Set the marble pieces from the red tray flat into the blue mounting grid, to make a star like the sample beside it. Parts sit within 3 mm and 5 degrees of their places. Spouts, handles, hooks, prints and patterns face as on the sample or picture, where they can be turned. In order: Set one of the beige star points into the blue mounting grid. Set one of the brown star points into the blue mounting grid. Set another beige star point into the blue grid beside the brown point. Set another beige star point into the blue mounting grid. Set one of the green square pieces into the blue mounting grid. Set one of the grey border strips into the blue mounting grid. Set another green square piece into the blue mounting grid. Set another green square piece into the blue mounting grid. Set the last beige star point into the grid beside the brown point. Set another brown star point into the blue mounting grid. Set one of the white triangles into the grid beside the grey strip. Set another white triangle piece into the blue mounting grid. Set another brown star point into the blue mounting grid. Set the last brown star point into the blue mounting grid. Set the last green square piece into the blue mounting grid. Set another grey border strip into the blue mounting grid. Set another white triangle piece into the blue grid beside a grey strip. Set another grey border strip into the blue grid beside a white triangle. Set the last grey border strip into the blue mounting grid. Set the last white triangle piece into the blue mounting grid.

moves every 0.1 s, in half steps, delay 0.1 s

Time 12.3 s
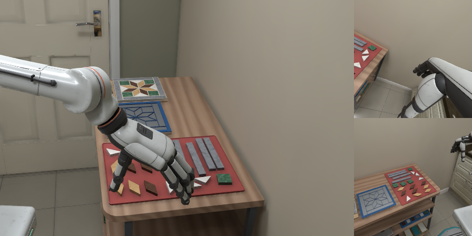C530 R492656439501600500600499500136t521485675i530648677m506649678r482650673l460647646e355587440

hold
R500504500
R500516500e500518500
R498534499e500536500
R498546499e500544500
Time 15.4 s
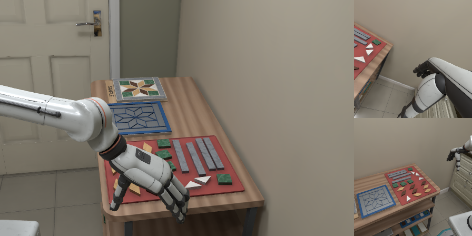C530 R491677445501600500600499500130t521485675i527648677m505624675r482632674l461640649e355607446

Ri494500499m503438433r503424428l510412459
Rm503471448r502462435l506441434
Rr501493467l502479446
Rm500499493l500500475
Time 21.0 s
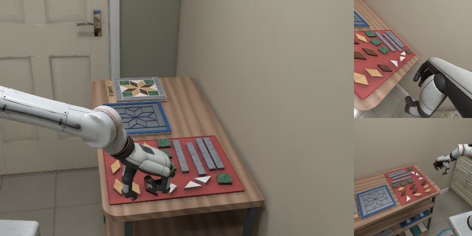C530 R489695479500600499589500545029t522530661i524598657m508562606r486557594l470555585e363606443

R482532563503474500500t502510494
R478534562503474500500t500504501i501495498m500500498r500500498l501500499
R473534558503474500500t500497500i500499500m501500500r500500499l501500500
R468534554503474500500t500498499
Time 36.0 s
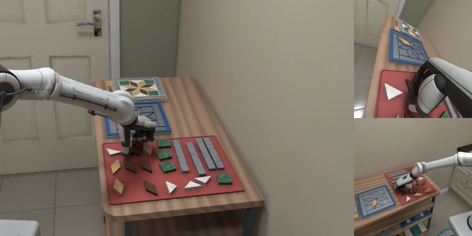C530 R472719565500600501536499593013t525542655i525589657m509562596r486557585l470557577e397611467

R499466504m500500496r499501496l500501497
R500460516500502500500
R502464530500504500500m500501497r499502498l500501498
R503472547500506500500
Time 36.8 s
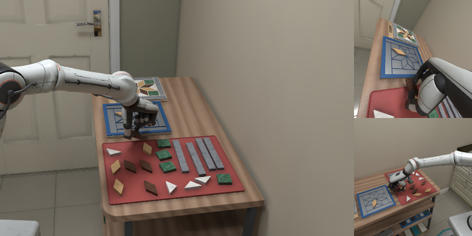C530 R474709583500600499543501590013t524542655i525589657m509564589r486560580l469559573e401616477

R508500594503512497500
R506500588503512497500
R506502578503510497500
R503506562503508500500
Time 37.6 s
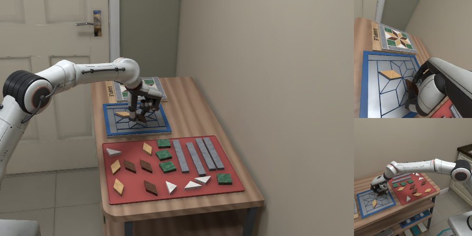C530 R476712613500600500554500584013t524542655i525589657m509564589r486561580l468560572e408630496

R500502503
hold
hold
hold
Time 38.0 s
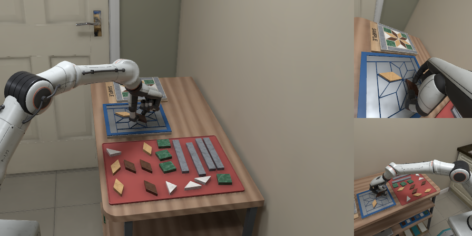C530 R477713614500600501554499584013t524542655i525589657m509564589r486561580l468560572e408630497

R498498499
R498500499500502500500
R497502500500504500500
R497504500
R498508499498502499500
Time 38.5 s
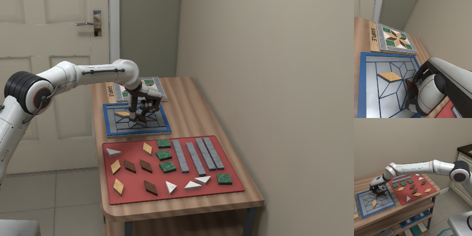C530 R477713614500600501556499583013t524542655i525589657m509564589r486561580l468560572e408630497

R500510497
R498510499
R500508497
R500506497
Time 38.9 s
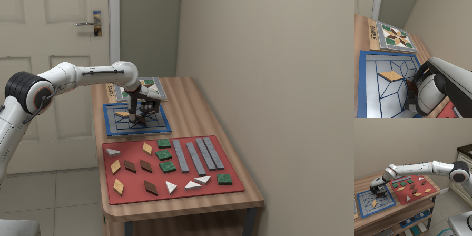C530 R477716614501600500556500583013t524542655i525589657m509564589r486561580l468560572e408631498

hold
hold
hold
Rt500504499i500496499
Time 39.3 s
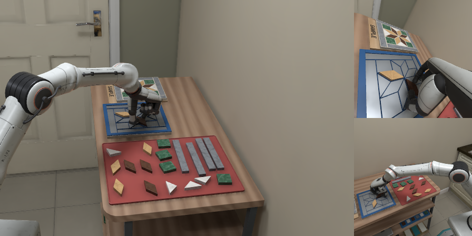C530 R477717614501600500556500583013t524542655i525589657m509564589r486561580l468560572e408631498

Rt499500500i500499500
Rt500499500i500501500
Rt500498500i500502500
Rt500497500i499503500
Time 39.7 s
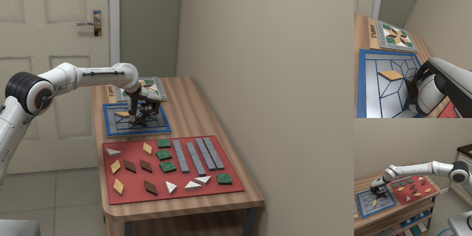C530 R477717614501600500556500583014t524541655i525589657m509564589r486561580l468560572e408631498

Ri499505500m500499505r500498503l500499502
Rt500499499m500498510r500499505l501497507
Rm500497511r500496507l501498505
Rm500499510r500498508l501498507
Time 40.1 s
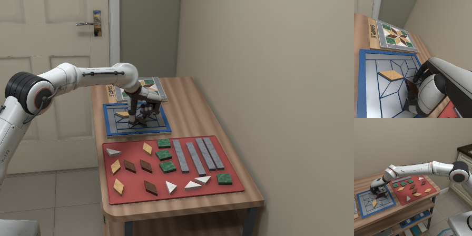C530 R477717614501600500556500583018t524539655i524594657m509562598r486559585l469557577e408631498

Rm499500507r500500505l500500504
R498494499r500501505l500500502
R498488499r500500503l501500502
R498482496r500500503l501500502
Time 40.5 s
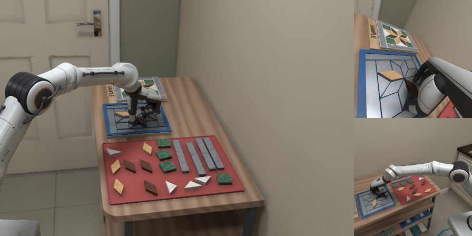C530 R477716614501600500556500583018t524539654i524595657m508561605r486558591l469557581e408631498

R498478490500502500500r500499502
R497478479500506500500m500500501l500499502
R495480465500510500500
R492482447500516500500
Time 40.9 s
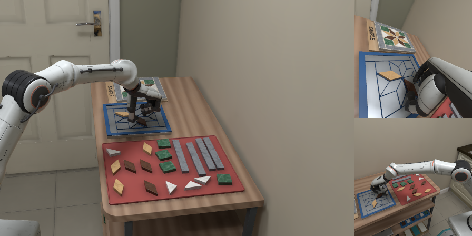C530 R476712610500600500560500580018t524539654i524595657m508561605r486557594l469556584e406627494

R490486427500520500500l501500501
R488492410500526500500
R487496399500530500500
R487498393497530500500
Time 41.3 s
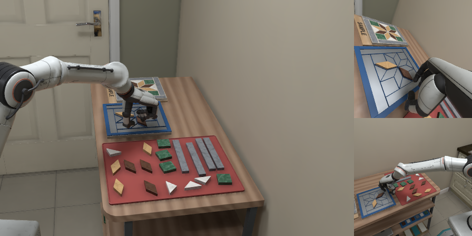C530 R474710592500600502574498567018t524539654i524595657m508561605r486557594l470556585e398616481

R486498391497532500500
R488498392497532500500
R488500392494532501500
R488500392494532501500i500499499
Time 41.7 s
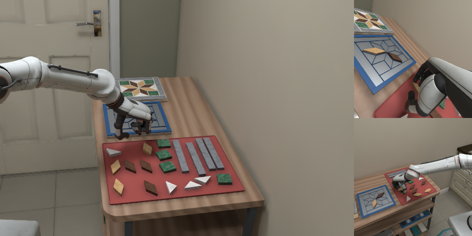C530 R472710568501600502588498547018t524539654i524595657m508561605r486557594l470556585e389609467

R488498392497532500500
R488498389497532500500
R488498392496532502500
R488500392496532502500
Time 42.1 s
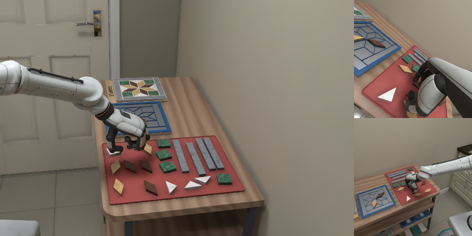C530 R469710544501600502597499524018t524539654i524594656m508561605r486557594l470556585e381606453

R488500392496532502500
R490504396497530500500
R490508411497526500500
R493512427494522501500
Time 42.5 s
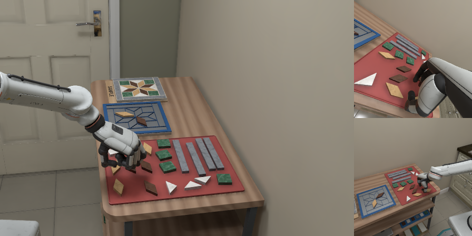C530 R467711522501600503600499502018t524539654i524594656m508561605r486557594l470556585e372605443

R496516445494516501500
R498516462497512500500
R497516475
R497512485499504502500
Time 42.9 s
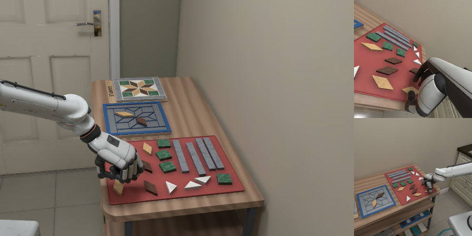C530 R466714514501600501600499493018t524539654i524594656m508561605r486557594l470556585e370605441

R498506493
hold
hold
R500498497
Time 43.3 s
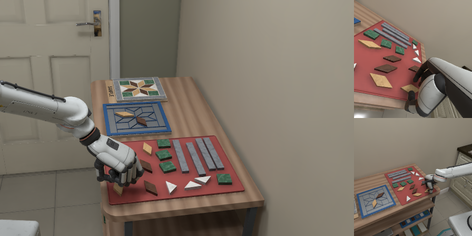C530 R466716512500600501600500492018t524539654i524594656m508561605r486557594l470556585e370605441

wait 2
R498506499
R500514497
R500516497
R500514497
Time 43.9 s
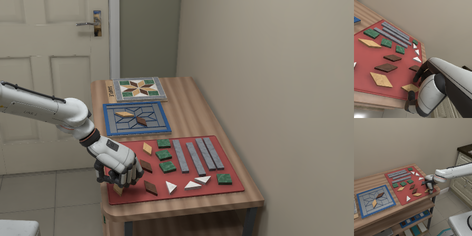C530 R466717512500600501600500492018t524539654i524594656m508561605r486557594l470556585e371605441

R498508499
R500504500
hold
R500500497
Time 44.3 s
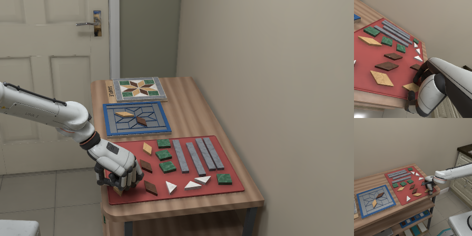C530 R466720512500600501600500492018t524539654i524594656m508561605r486557594l470556585e372605442

hold
hold
Rt500502500i500497500
Rt501505500i501495500
hold
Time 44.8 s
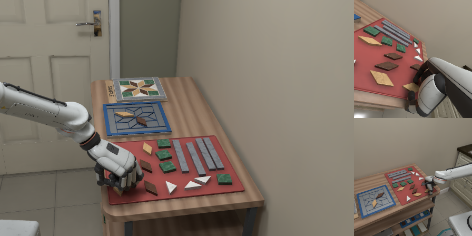C530 R466720512500600501600500492016t524540654i524593656m508561605r486557594l470556585e372605442

Rt500503500i500495500
Rt500497500i499500500
Rt500499499i500498499m500501499r500500499l500500499
Rt500502499i501496498m500500496r500500496l500500496
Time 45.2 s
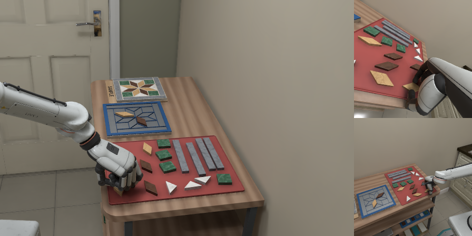C530 R466719512500600501600500492013t524542655i524591657m509561605r486557594l470556585e372605442

Rt500504499i501495498m500500495
Rt501505499i501495499m500500495r500500496l501501496
Ri501494498m500500495r500500496l501501496
Rt501506498m500500496r500500496
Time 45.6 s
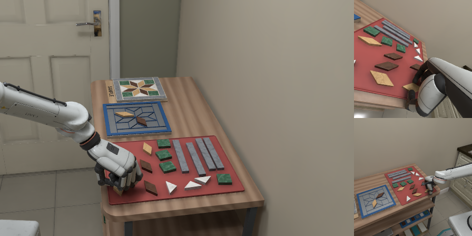C530 R466719512500600501600500492012t524542654i525589656m509562600r486557589l470556580e372605442

Rt501507498i501493498m500500496r500501496l500501497
Rm501500496r500501496l500501497
R500494500i501493497m501500496r500501496l500501497
R500486500m500500496r499501496l500501497
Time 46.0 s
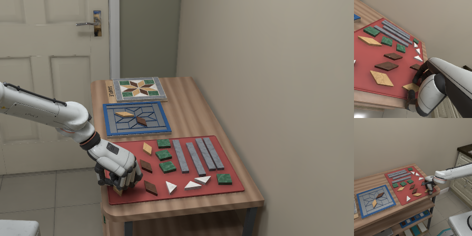C530 R466719512500600501600500492012t525542655i525589657m509562594r486558584l470558576e372605442

R500474503
R502464510500498500500m500501497r499502498l500501498
R504462524500492500500
R505468538500488500500m500502498r500502499
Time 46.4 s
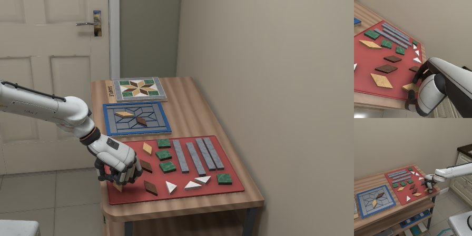C530 R466713514501600501600499494013t525542655i525589657m509562590r486559581l469559573e371605441

R508478556500484500500
R512484574500478500500r500502499
R513492588500474500500
R515498598500472500500
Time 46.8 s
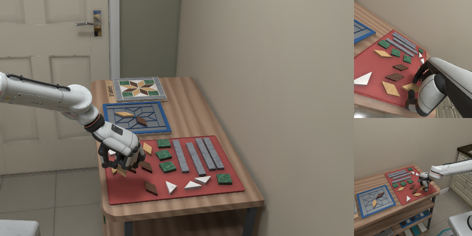C530 R468709529501600500600500508013t525542655i525589657m509564589r486561580l469559573e377605448

R516500601503472500500
R516498601503470500500
R516496601503470500500
R516498601504470498500
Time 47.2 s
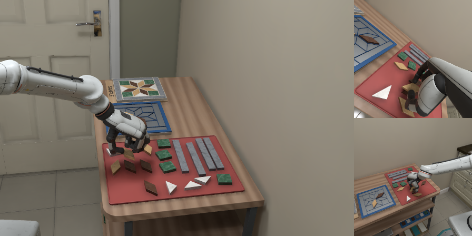C530 R471709551500600498595500530013t525542655i525589657m509564589r486561580l469559572e386607461

R516498601504470498500
R516498601504470501500
R514498600504472501500
R516498601504472498500
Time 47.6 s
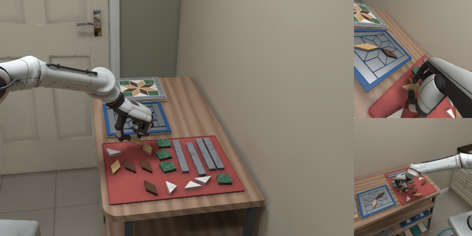C530 R475709574500600499586501550013t525542655i525589657m509564589r486561580l469559572e394612474

R516496601504470498500
R516496601506470499500
R516498601506472499500
R515500598504472498500
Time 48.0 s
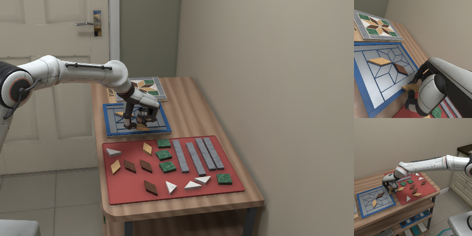C530 R478709597500600499573501569013t525542655i525589657m509564589r486561580l469559572e403622488

R515502590504474498500
R512504574504478501500
R508506556504484501500
R507506542506488499500
